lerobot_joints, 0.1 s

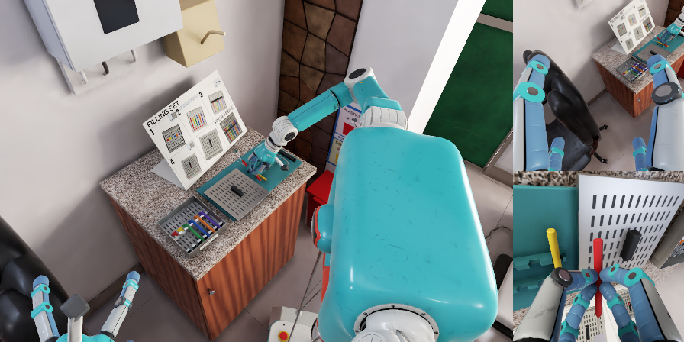R joints 4 79 -35 114 55 -37 24, 387 -419 842, 47 19 -86, 83 24 51, 7, tips 0 -10 122, 11 0 122, 0 11 122, -11 0 122. L joints 48 74 7 102 -67 85 -77, 441 330 1340, 47 -71 -52, -62 -69 38, 126, tips 0 73 123, 73 0 123, 0 -73 123, -73 0 123. Torso joints 510. Base. Camera 202 442 1792, 13 -66 -74, -98 -21 1
{"right_j1.pos": 3.9, "right_j2.pos": 78.9, "right_j3.pos": -35.4, "right_j4.pos": 114.1, "right_j5.pos": 54.7, "right_j6.pos": -36.8, "right_j7.pos": 24.0, "right_grip.pos": 6, "right_thumb_x.pos": 0.0, "right_thumb_y.pos": -10.0, "right_thumb_z.pos": 121.7, "right_index_x.pos": 11.3, "right_index_y.pos": 0.0, "right_index_z.pos": 121.9, "right_middle_x.pos": 0.0, "right_middle_y.pos": 10.7, "right_middle_z.pos": 122.1, "right_ring_x.pos": -11.2, "right_ring_y.pos": 0.0, "right_ring_z.pos": 121.9, "left_j1.pos": 47.7, "left_j2.pos": 74.4, "left_j3.pos": 6.9, "left_j4.pos": 102.0, "left_j5.pos": -66.7, "left_j6.pos": 85.1, "left_j7.pos": -76.5, "left_grip.pos": 100, "left_thumb_x.pos": 0.0, "left_thumb_y.pos": 72.7, "left_thumb_z.pos": 123.1, "left_index_x.pos": 72.8, "left_index_y.pos": 0.0, "left_index_z.pos": 123.1, "left_middle_x.pos": 0.0, "left_middle_y.pos": -72.8, "left_middle_z.pos": 123.1, "left_ring_x.pos": -72.8, "left_ring_y.pos": 0.0, "left_ring_z.pos": 123.1, "t1.pos": 509.6, "forward.pos": 0.0, "left.pos": 0.0, "turn_left.pos": 0.0}

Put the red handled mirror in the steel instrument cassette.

{"right_j1.pos": 0.9, "right_j2.pos": 67.2, "right_j3.pos": -31.6, "right_j4.pos": 117.2, "right_j5.pos": 32.0, "right_j6.pos": -38.1, "right_j7.pos": 33.1, "right_grip.pos": 0, "right_thumb_x.pos": 0.0, "right_thumb_y.pos": -1.7, "right_thumb_z.pos": 117.1, "right_index_x.pos": -3.7, "right_index_y.pos": -1.0, "right_index_z.pos": 112.9, "right_middle_x.pos": 0.0, "right_middle_y.pos": -3.4, "right_middle_z.pos": 113.9, "right_ring_x.pos": 4.8, "right_ring_y.pos": -1.0, "right_ring_z.pos": 111.9, "left_j1.pos": 47.7, "left_j2.pos": 74.4, "left_j3.pos": 7.0, "left_j4.pos": 101.9, "left_j5.pos": -66.6, "left_j6.pos": 85.1, "left_j7.pos": -76.6, "left_grip.pos": 100, "left_thumb_x.pos": 0.0, "left_thumb_y.pos": 72.7, "left_thumb_z.pos": 123.1, "left_index_x.pos": 72.8, "left_index_y.pos": 0.0, "left_index_z.pos": 123.1, "left_middle_x.pos": 0.0, "left_middle_y.pos": -72.8, "left_middle_z.pos": 123.1, "left_ring_x.pos": -72.8, "left_ring_y.pos": 0.0, "left_ring_z.pos": 123.1, "t1.pos": 509.5, "forward.pos": -0.2, "left.pos": -0.1, "turn_left.pos": 0.0}
